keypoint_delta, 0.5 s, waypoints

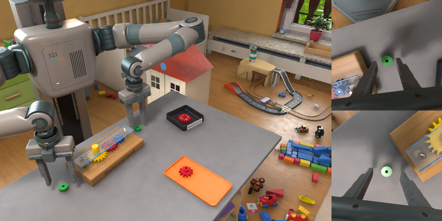R -354 690 625, 0 100 0, 99 0 13, 70. L -129 691 952, 0 100 0, 75 0 66, 48. Base. Camera 738, 0 55 83, 100 1 0

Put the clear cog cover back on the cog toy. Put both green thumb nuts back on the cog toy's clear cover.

R500527500522499503478499498 L500526500500500501500500501 B500500500
